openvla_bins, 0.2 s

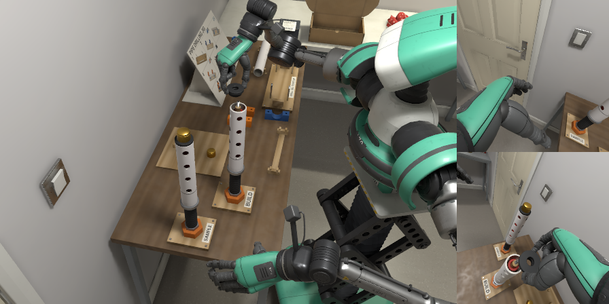R 18 -181 1087, 7 81 59, -87 34 -36, 27, tips 14 17 124, 15 73 125, 7 45 63, -10 43 56, -22 42 51. L 15 232 863, -34 5 94, 88 -33 33, 96, tips 15 12 123, 21 -106 124, 4 -106 125, -13 -107 122, -28 -104 102. Base. Camera 1114, 1 -71 -70

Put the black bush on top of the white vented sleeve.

132 139 126 128 128 128 32 128 128 128 128 128 128 128 128 128 128 128 128 128 128 128 128 128 128 128 128 128 255 128 128 128 128 128 128 128 128 128 128 128 128 128 128 128 128 128 128
